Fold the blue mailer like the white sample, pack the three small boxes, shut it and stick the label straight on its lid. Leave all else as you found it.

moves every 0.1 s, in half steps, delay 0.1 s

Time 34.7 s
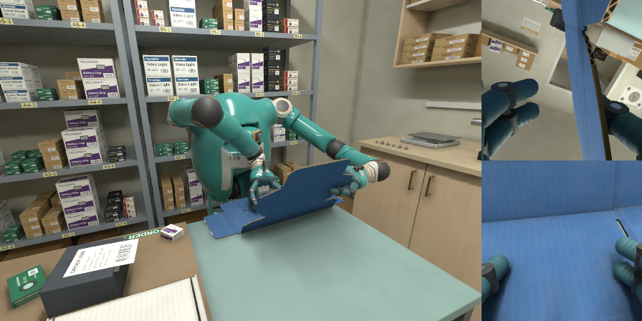C517 R519592421519553417404491473092t500445646i512554647m488554647e472515422 L559569406412500453544534417042t500531646i512472647m488473647e606570507

R498488487549492509500 L538498512
R502484482547492511500 L574498524
R504484478547492511500m500503499 L593500530t500499500
R503492473547494513500m500505498 L590502529498502497500t500495500i500505500m500504500
R502498469547494513500 L564504511479506481500t500494500m500505500
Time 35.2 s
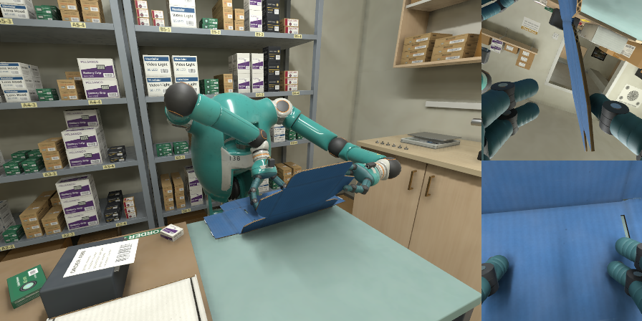C517 R519589417515583447407494465090t500444646i512554647m488549648e454504417 L573569410412500453544534417042t500531646i512472647m488473647e609567510

R502500469543494511500m500503499 L532508489457512464500t500494500i500505500m500505500
R502510479526494506500 L507516483448514458500t500494500i500505500m500505500
R501524494510496503500 L493524487447514457500t500494500i500505500m500505500
R500528503e510512500 L489528491447514457500t500494500i500505500m500505500
R500526503 L487526492447514457500t500494500i500505500m500505500
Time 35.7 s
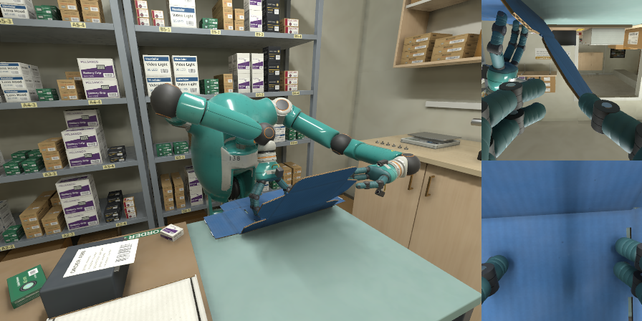C517 R520591412508596473409497459092t500444646i512554647m488554647e447506415 L581572409409512460538489408026t500522646i512479647m488479647e608562502

R498522501 L485526493449512456500t500494500i500505500m500505500
L484528492449512456500t500494500i500505500m500505500
L486528490446514455500t500494500i500505500m500505500
Rm500498501 L486526490446514455500t500494500i500505500m500505500
L485524493447514457500t500494500i500506500m500505500
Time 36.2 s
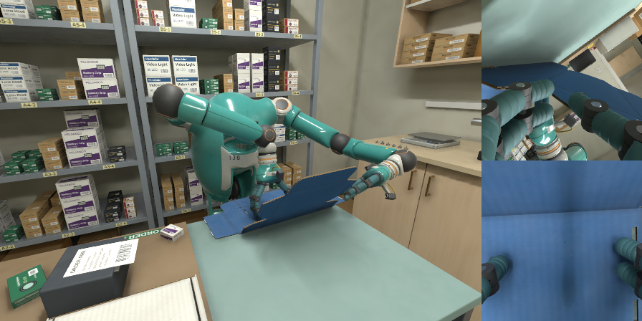C517 R520592412509596473409497459092t500445645i512554647m488556646e448506415 L578578408412530462513439422012t500514646i512485647m488486647e607562501

Rm500497501 L485522493447512457500t500494500i500506500m500505500
Rm500497502 L485524493447512457500t500495500i500506500m500505500
Rm500496502 L485524493451512459500i500505500m500505500
L485524493465510471500t500492496i500506497m500506497
Rt500498501 L485524493481506484500t500484491i500513494m500513494e491520504
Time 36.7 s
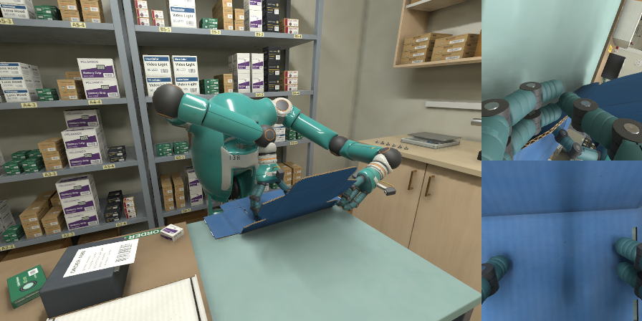C517 R520592412508596473409496459092t500445645i512554647m488556646e448506415 L573586406424545453469412465000t500506646i512494647m488493647e608566507

Rm500496502 L491516494t500478487i500517491m500517491
Rm500495502 Lt500480488i500517492
Lt500487493i500511495m500510495
Lt500495497i500504498m500504498
Rt500499500 Lt500502500i500499500m500499500
L500500497500500500500t500502500i500499500m500499501
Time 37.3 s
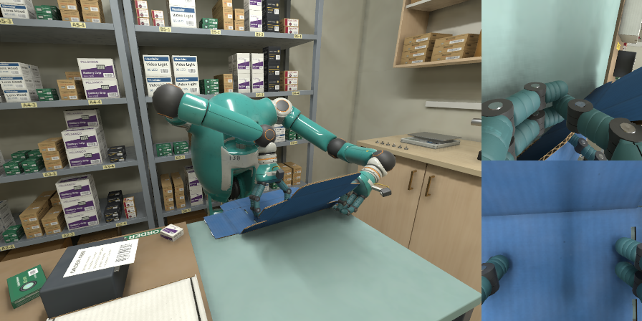C517 R520592412508596473409496459092t500445646i512554647m488555647e448506415 L571589405426547451461412474000t500501644i512497646m488497645e607569507

Rm500495501
Rt500498499 L503500500
L509500506
R498522501 L511504522
R498522501t500499500m500495502 L507504547
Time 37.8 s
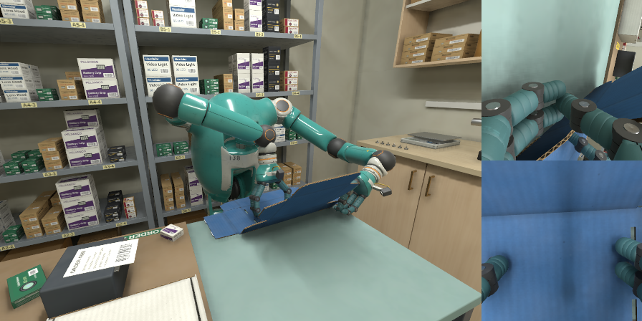C517 R520592412508596473409496459093t500444645i512554647m488555646e448506415 L572589406426546451461411474000t500504644i512495646m488495646e607569508

L498494558500496500500
Rm500494502 L487476551500492500500
L471466538502490499500t500490496i500507497m500507497
L457466526500486500500t500484491i500512494m500512493
Rt500499501 L447472511501484502500t500481489i500515492m500516491
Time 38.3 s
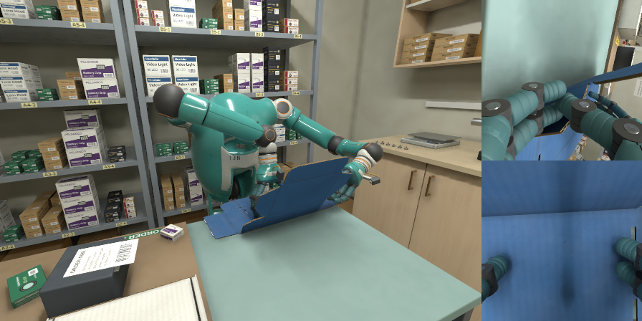C517 R520592412508596473409496459093t500445645i512554647m488555647e448506415 L570584419429547447462412472000t500503644i512496646m488495647e612568523

L439482497501486502500t500482489i500516492m500516492
Rm500493501 L444492484500488500500t500486492i500513494m500513494
L453502475500490500500t500488493i500512494m500512494
L463508472500492500500t500487493m500512494
Rm500493501 L473512473t500489494i500510495m500510495
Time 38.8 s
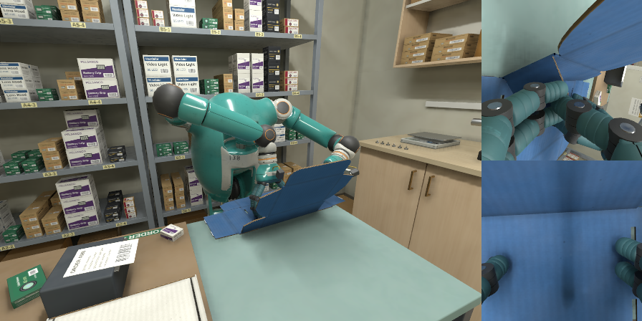C517 R520592412508596473409496459093t500445646i512554647m488555647e448506415 L555580418436547439466412468000t500500643i512497645m488497645e613568523

L481512474t500495497i500505498m500505498
L488512477t500502500i500500501m500499500
L500506493t500503501i500499501
Rm500492502 L518492519t500502500i500499500m500499500
L543488536500504500500
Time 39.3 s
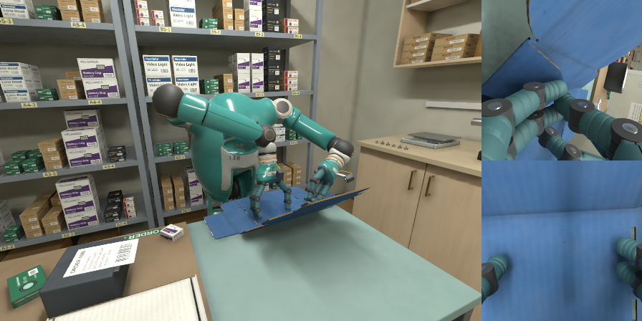C517 R520592412508596473409496459093t500444646i512554647m488555646e448506415 L550582412437547438467412467000t500503644i512496646m488495646e610570518

L562492539501512502500t500501500
L559502548501516502500t500504501i500497501m500497501
L537512569500516500500t500517503i500485502m500485502
L517516586500514500500t500526502i500472501m500479501
L509512592500512500500t500531500i500474500m500472500
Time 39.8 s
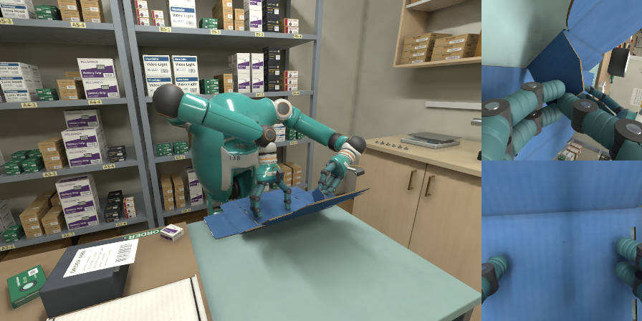C517 R520592412508596473409496459093t500445646i512554647m488555647e448506415 L563581426431547444464412470000t500508644i512492647m488491647e615566531

L501500590500512500500t500522499i500479499e503494576
L490486586500514500500t500512500
L482476584500514500500t500504500i500495500
L479470584500512500500
Rm500491502 L478488580501514502500
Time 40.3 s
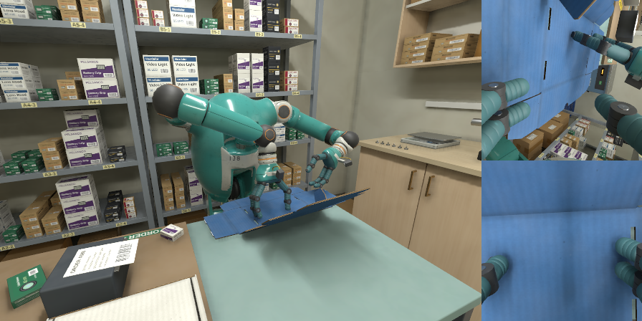C517 R520592412508596473409496459093t500445646i512554647m488555647e448506415 L561579451426547452461412475056t500538645i512464647m488464647e616563552

L480518568501514502500t500499500m500501500
Rm500491501 L486550549501512502500i500501500
L491576529500514500500
L497570510500510500500
L498536501
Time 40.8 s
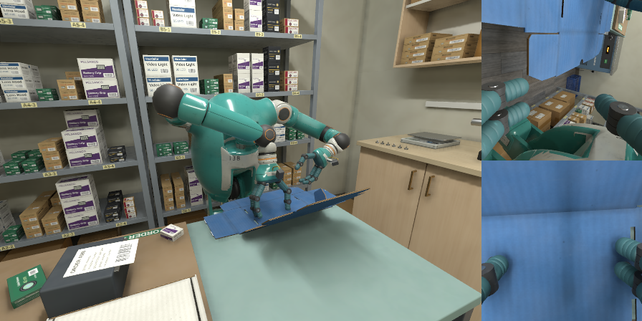C517 R520592412508596473409496459093t500444646i512554647m488554647e448506415 L556587468420547461458412480056t500537645i512464647m488464647e612564564

hold
hold
Rt500501500
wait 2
L503500498
hold
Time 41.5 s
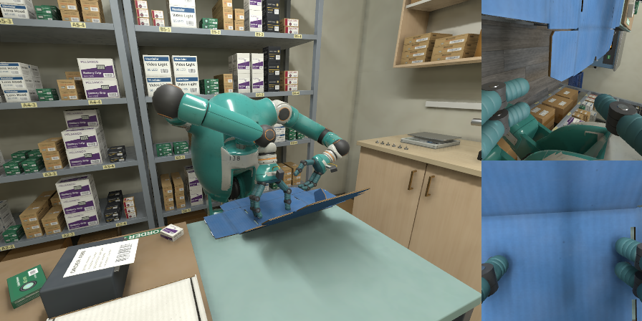C517 R520592412508596473409496459093t500444645i512554647m488555646e448506415 L556591469420547463458412480055t500537645i512464647m488464647e611567564

hold
hold
L472500485
L443500472
Rm500490502 L432500467
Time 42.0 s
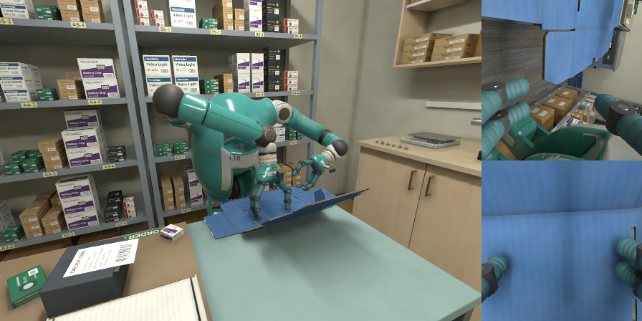C517 R520592412508596473409496459093t500444645i512554647m488555646e448506415 L552591467420547463458412480055t500537645i512464647m488464647e611567563

L434502466
L435502468
L439498470
L463488482
Rt500501501 L487478495
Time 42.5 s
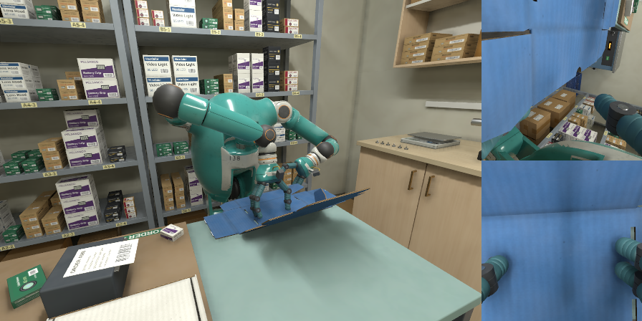C517 R520592412508596473409496459093t500445645i512554647m488555647e448506415 L534590459420546463458411480056t500537645i512464647m488464647e611573549

L499472498
L501468494i500503499
L503464490
L502464486t500496500i500501499m500504500
Rt500502500m500489502 L500468476i500504499
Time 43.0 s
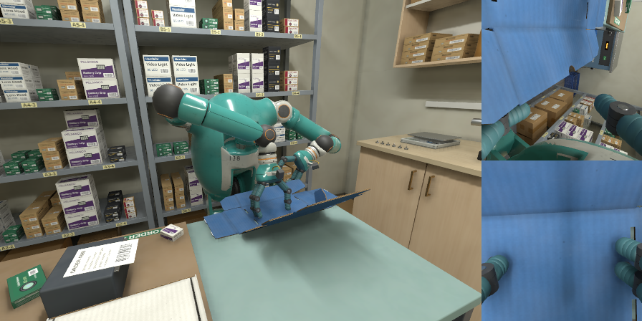C517 R520592412508596473409496459093t500444646i512554647m488555647e448506415 L534582458419546463458411480060t500537645i512455647m488465647e613571545

L497474468500500497500t500488498i500513499m500509498
L495482462501500494500t500480494i500524498m500515496
L493488456503500490500t500478493i500528497m500516495
Rm500489501 L493492453503502488500t500478492i500531495m500519495
L497498451503502488500t500484494i500527495m500516496
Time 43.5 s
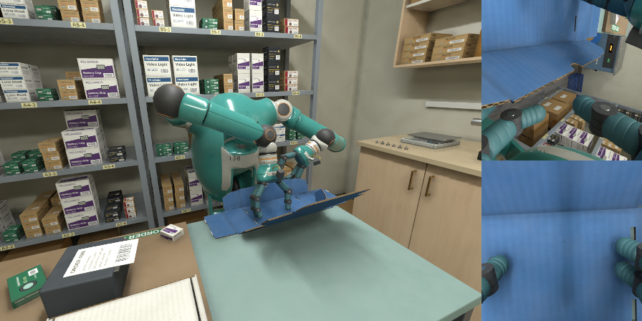C517 R520592412508596472409496460092t500445645i512554647m488555647e448506415 L533577449422551464454414478025t500515640i512465645m488481643e614568533

L498504452503500488500t500487496i500522496m500514497
L503510456503500488500t500491498i500515497m500511498
L509516461503500488500t500492499i500512498m500509498
L514520465503500488500t500493499i500509498m500509498
L515522470503500490500t500497501i500503501m500506499
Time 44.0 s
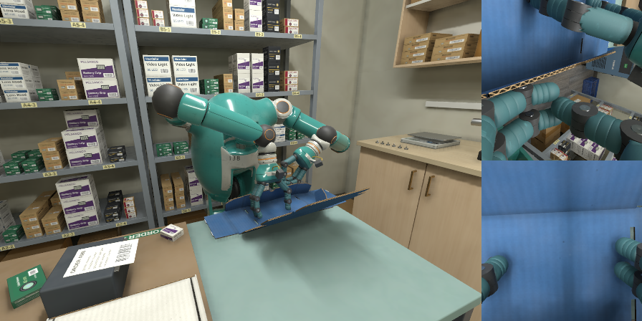C517 R520592412509596473409497460092t500444645i512554647m488554647e448506415 L533579439428560467445420474000t500500636i512491641m488495641e614565519

L514524475504500492500t500502503i500498502m500503501
Rt500500501 L512522479504500492500t500506505i500494504m500499502
L512522482503500493500t500509506i500491504m500496503
Rm500491502 L510522483501500494500
L510520486500500497500t500504504i500496504m500499502
